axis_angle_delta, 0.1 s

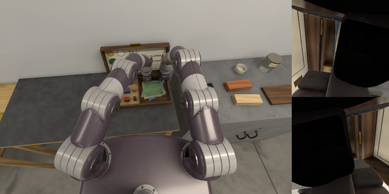R 589 -113 50, 7 4 -100, 99 9 7, 4. L 579 -7 50, 7 -3 -100, -99 -11 -7, 4. Base. Head 0 60. Camera 11 -1 839, 49 0 -87, 0 -100 0

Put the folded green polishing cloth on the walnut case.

right position: 0.2 -0.1 -0.1; rotation: -0.58 -0.81 -0.02 0.4; gripper: 0.0
left position: 0.2 0.1 -0.1; rotation: 0.64 -0.76 0.11 0.5; gripper: 0.0
base: 0.0 0.0 0.0
